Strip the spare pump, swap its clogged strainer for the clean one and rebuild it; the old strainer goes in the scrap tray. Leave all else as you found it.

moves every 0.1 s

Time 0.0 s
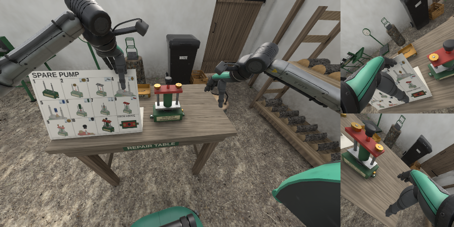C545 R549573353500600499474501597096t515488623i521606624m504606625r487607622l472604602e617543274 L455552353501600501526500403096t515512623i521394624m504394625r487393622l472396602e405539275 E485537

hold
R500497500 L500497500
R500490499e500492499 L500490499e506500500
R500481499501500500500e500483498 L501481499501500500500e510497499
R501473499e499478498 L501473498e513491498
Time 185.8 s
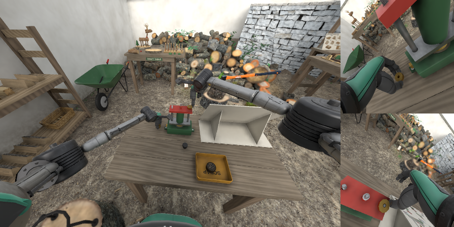C542 R531600388500600500511500599069t513510625i523594625m506594625r490540566l478539560e578545294 L478640379500600500489500401021t515471624i524434625m506436623r490457556l478458551e420578290 E505540

R471501495t496486498
R472500510t502489498
R484499522t508495500
R501498527t512503502
R520500521t506507502 Lm500504499
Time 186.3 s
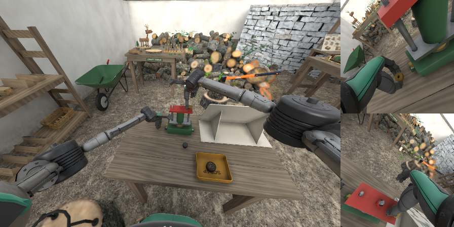C542 R523600392500600500510500599089t516490623i523594625m506594625r490540566l478539560e570545298 L478639380500600500489500401021t515471624i524434625m506436623r490457556l478458551e422579291 E505540

R529501507t501509501
R527500489t495509501e529505492
R520501478t490506501
R511502480t487496500
R504503488t485485499
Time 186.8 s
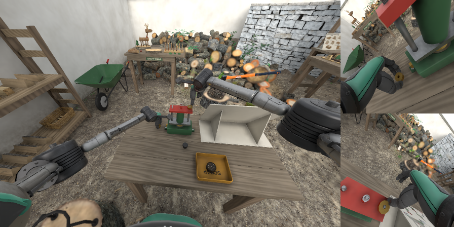C542 R532600389500600500511500599064t519515625i523594625m506594625r490540566l478539560e578546294 L478639379500600500489500401021t515471624i524434625m506435624r490457556l478458551e421578290 E505540

Rt489482498
Rt496491498
Rt502498500
Rt505501501
hold
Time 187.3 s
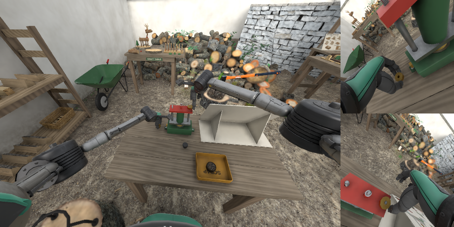C542 R532600388500600500510500599081t512498624i523594625m506594625r490540566l478539560e580546294 L478639379500600500489500401021t515471624i524434625m506435624r490457556l478458551e421578290 E505540

R501499500
Rt502501500
Rt502501500
Rt502501500
hold
R500500500t503501500
R494500497
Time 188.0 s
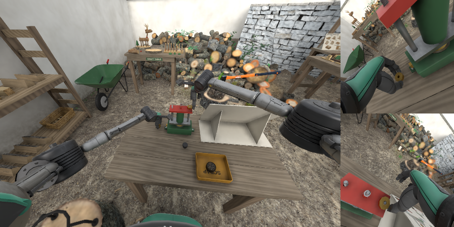C542 R532600388500600500510500599080t514499624i523594625m506594625r490540566l478539560e579546294 L478639379500600500489500401021t515471624i524434625m506435624r490457556l478458551e421578290 E505540

R484499491
R475499494
R472499505t506501501
R478499517t510503501
R489498526t516506502
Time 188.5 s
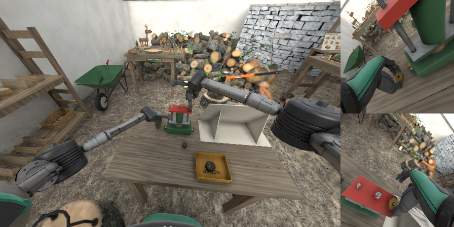C542 R525601388501600499510501600087t502492622i523594625m506594625r490540566l478539560e573546296 L478639380500600500489500401021t515471624i524434625m506435624r490457556l478458551e420578291 E505540

R503498526t522513504
R516498520t524521505
R520502509t524528506
R516504496t520533505
R507510487t517529501
